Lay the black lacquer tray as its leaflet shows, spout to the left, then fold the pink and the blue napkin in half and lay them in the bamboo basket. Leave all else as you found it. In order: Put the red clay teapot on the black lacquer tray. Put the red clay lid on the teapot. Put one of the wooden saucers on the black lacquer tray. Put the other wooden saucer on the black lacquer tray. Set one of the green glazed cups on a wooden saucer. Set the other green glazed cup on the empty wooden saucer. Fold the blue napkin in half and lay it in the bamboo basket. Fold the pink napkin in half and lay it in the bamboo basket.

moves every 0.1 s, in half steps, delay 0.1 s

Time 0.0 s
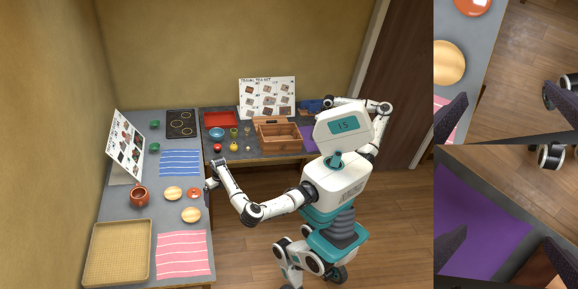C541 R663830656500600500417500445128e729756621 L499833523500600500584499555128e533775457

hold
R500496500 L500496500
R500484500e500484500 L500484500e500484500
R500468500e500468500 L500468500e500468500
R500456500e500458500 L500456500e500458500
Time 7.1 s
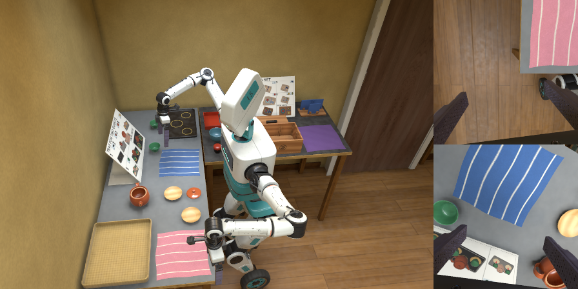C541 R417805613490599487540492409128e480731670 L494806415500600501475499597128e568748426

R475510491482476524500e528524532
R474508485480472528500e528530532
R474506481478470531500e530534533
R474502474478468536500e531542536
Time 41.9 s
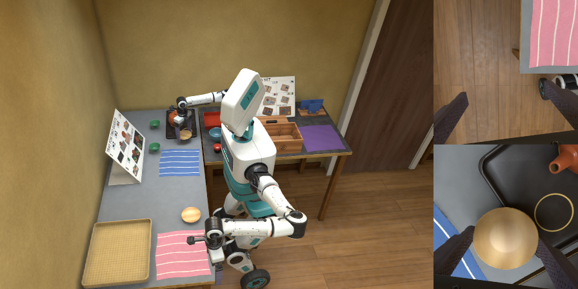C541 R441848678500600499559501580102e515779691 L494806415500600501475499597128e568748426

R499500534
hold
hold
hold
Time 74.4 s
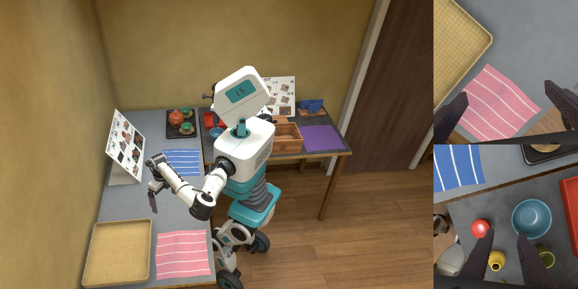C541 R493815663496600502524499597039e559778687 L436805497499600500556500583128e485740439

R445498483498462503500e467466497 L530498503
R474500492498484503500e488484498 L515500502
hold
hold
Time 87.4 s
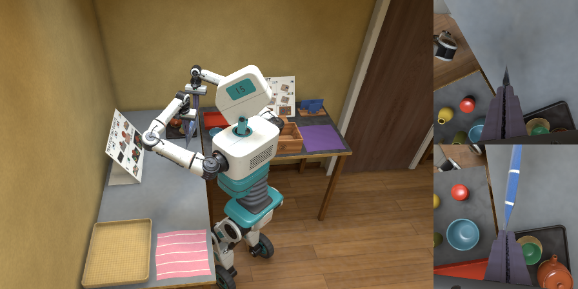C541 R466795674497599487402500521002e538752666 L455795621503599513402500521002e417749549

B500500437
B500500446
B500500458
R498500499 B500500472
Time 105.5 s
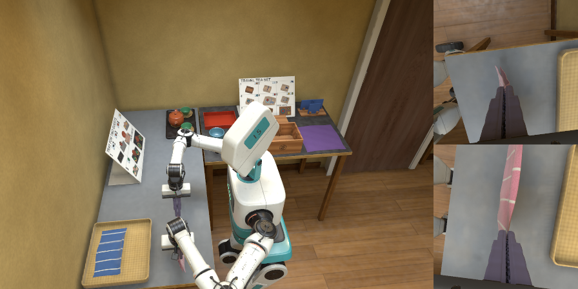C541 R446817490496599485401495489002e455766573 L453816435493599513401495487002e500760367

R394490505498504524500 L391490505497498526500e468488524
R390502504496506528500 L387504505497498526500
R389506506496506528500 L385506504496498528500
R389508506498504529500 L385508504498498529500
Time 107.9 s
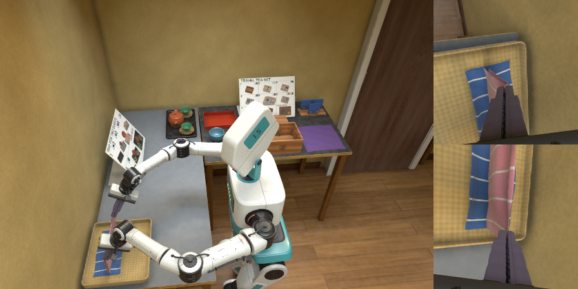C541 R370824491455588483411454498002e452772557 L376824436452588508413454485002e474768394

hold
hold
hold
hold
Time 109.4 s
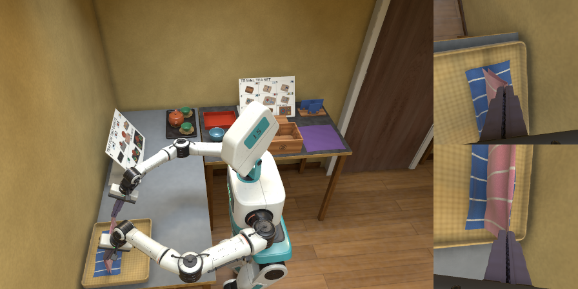C541 R370824491455588483411454498002e452772557 L376824436452588508413454485002e474768394

R537552496 L533552498501502503500
R545548498 L542546498
R552544502 L552546502
R557546505498500499500 L557544505
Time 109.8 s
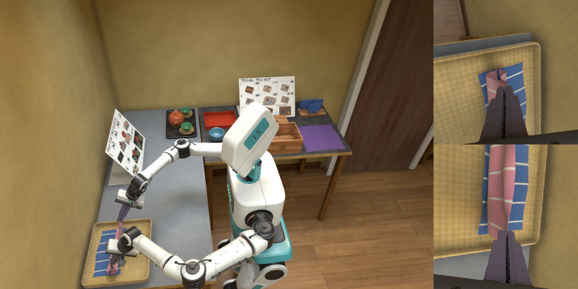C541 R378834490453587484412453499002e452777563 L382834435451587508413453486002e478771388

R559544506e507514532 L561544507
R562544505 L561544507
R562544505 L561544507
R561546507 L559546506
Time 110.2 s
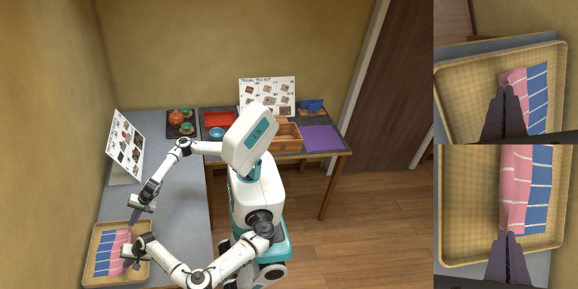C541 R390843491453587483412452499002e454780570 L395843437451587508413452486002e483774381

R554540505 L554540505
R545534505501500498518 L547534506501500498518
R529520502 L529520502
L512508500
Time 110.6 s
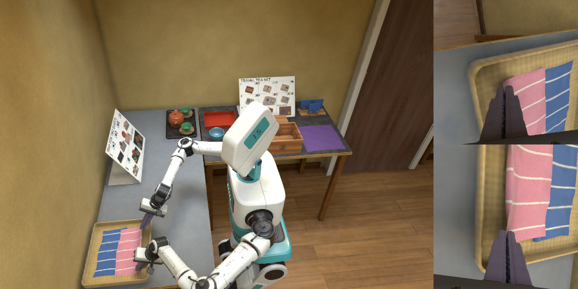C541 R402852492454587484412453499002e456785575 L407852438451587509413453486002e488778376

hold
R500500500
hold
hold
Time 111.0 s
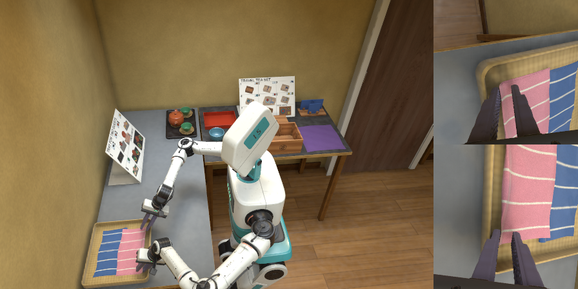C541 R404853493454587484412453499019e456785575 L408853438452587509413453485020e488778375

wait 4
L500498500
hold
L500498500
hold
hold
R515470506 L514470499
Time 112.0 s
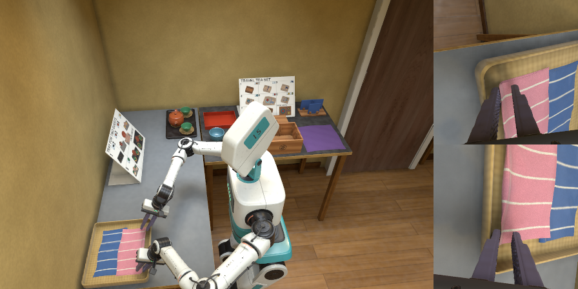C541 R404853493454587484412453499019e456785575 L408853438452587509413453485020e488778375

R531438510 L531438497498500499500
R552414518499500493500 L552416497499502493500
R569408525503498483540 L569410500503502483540
R580406529504496477540 L580408504502504476540
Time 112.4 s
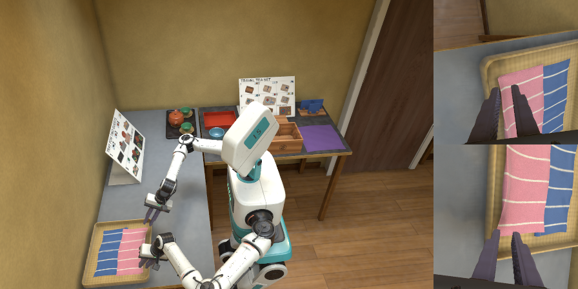C541 R410842495456588483411455499020e457780579 L415842437453588509412455486020e492773372

R586410530504496472540 L588410506502504471540e517448491
R588414531503496470540 L589414509502504469540e512450495
R585418529502496471540 L586418507502504471540e510460499
R570432523502498476540 L572432506502504476538e506470501
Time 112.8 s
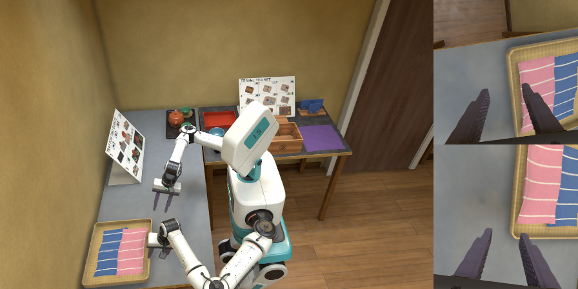C541 R428822501473595484404472496056e459770585 L433822438471595511405472488062e496763369

R552450518504498481525 L553450504501502482500e503478502
R529472509 L528474504500502488500e501482503
Le495494504
R500500500499500497500
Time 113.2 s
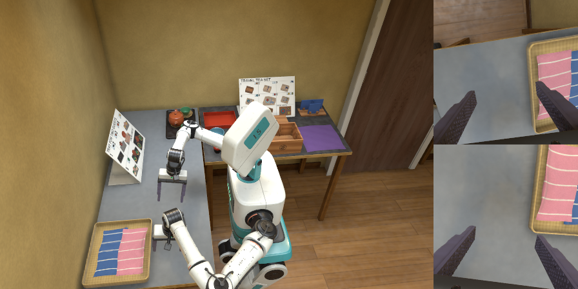C541 R440811505485598485401484494100e461764587 L445811439483598513402484489100e498757369

hold
hold
hold
hold
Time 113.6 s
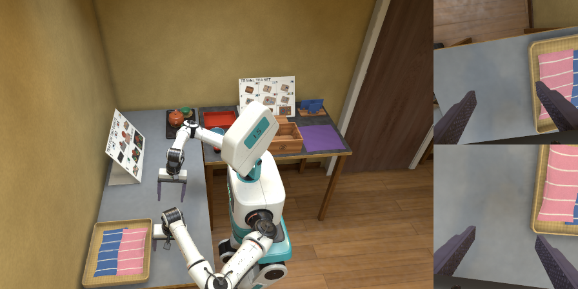C541 R440811505486598485401485494100e461764587 L445811439484598512402485490100e497757369

hold
hold
hold
hold
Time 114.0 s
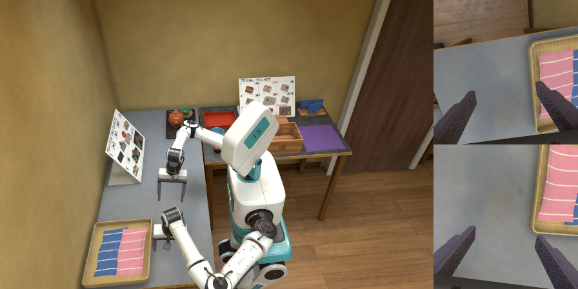C541 R440811505486598485401485494100e461764587 L445811439484598512402485490100e497757369

hold
hold
hold
hold
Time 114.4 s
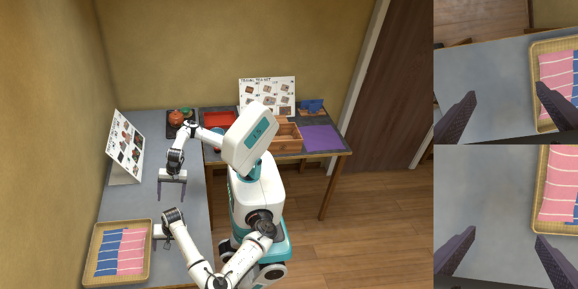C541 R440811505486598485401485494100e461764587 L445811439484598512402485490100e497757369

done
